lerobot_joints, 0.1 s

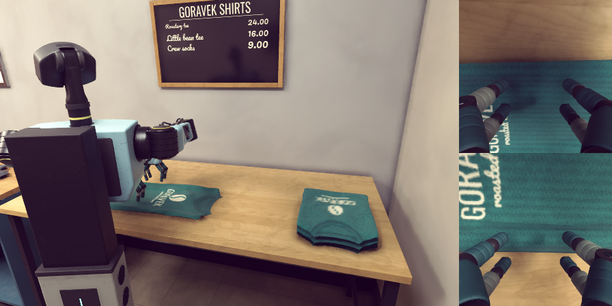R joints 83 13 -102 62 91 -75 -26, 558 -70 62, 0 0 -100, 26 97 0, 65, tips 18 -41 131, 19 41 131, -19 41 131, -19 -41 131. L joints 49 15 -72 106 -128 105 153, 360 -6 62, 0 1 -100, 29 96 1, 65, tips 19 41 131, 19 -40 131, -19 -41 131, -19 41 131. Torso joints 710. Base. Camera -811 -432 668, 94 -2 -34, -3 -100 -3
{"right_j1.pos": 83.5, "right_j2.pos": 13.2, "right_j3.pos": -102.0, "right_j4.pos": 61.5, "right_j5.pos": 90.6, "right_j6.pos": -75.1, "right_j7.pos": -26.1, "right_grip.pos": 58, "right_thumb_x.pos": 18.2, "right_thumb_y.pos": -40.7, "right_thumb_z.pos": 130.8, "right_index_x.pos": 18.6, "right_index_y.pos": 40.6, "right_index_z.pos": 131.1, "right_middle_x.pos": -18.6, "right_middle_y.pos": 40.9, "right_middle_z.pos": 131.1, "right_ring_x.pos": -18.6, "right_ring_y.pos": -40.9, "right_ring_z.pos": 130.9, "left_j1.pos": 48.7, "left_j2.pos": 15.3, "left_j3.pos": -71.7, "left_j4.pos": 106.3, "left_j5.pos": -127.9, "left_j6.pos": 104.5, "left_j7.pos": 152.6, "left_grip.pos": 58, "left_thumb_x.pos": 18.7, "left_thumb_y.pos": 41.0, "left_thumb_z.pos": 131.2, "left_index_x.pos": 18.6, "left_index_y.pos": -40.4, "left_index_z.pos": 131.3, "left_middle_x.pos": -18.6, "left_middle_y.pos": -40.8, "left_middle_z.pos": 131.0, "left_ring_x.pos": -18.6, "left_ring_y.pos": 40.8, "left_ring_z.pos": 131.3, "t1.pos": 709.9, "forward.pos": 0.0, "left.pos": 0.0, "turn_left.pos": 0.0}

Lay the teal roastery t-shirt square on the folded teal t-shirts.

{"right_j1.pos": 83.3, "right_j2.pos": 12.9, "right_j3.pos": -102.0, "right_j4.pos": 61.3, "right_j5.pos": 90.5, "right_j6.pos": -75.0, "right_j7.pos": -24.9, "right_grip.pos": 59, "right_thumb_x.pos": 18.2, "right_thumb_y.pos": -41.0, "right_thumb_z.pos": 130.8, "right_index_x.pos": 18.6, "right_index_y.pos": 40.9, "right_index_z.pos": 131.2, "right_middle_x.pos": -18.6, "right_middle_y.pos": 41.2, "right_middle_z.pos": 131.1, "right_ring_x.pos": -18.6, "right_ring_y.pos": -41.3, "right_ring_z.pos": 130.9, "left_j1.pos": 48.4, "left_j2.pos": 14.8, "left_j3.pos": -72.0, "left_j4.pos": 106.4, "left_j5.pos": -128.3, "left_j6.pos": 104.5, "left_j7.pos": 153.5, "left_grip.pos": 59, "left_thumb_x.pos": 18.7, "left_thumb_y.pos": 41.5, "left_thumb_z.pos": 131.2, "left_index_x.pos": 18.6, "left_index_y.pos": -40.8, "left_index_z.pos": 131.3, "left_middle_x.pos": -18.6, "left_middle_y.pos": -41.1, "left_middle_z.pos": 131.0, "left_ring_x.pos": -18.6, "left_ring_y.pos": 41.1, "left_ring_z.pos": 131.3, "t1.pos": 710.0, "forward.pos": 0.0, "left.pos": 0.0, "turn_left.pos": 0.0}
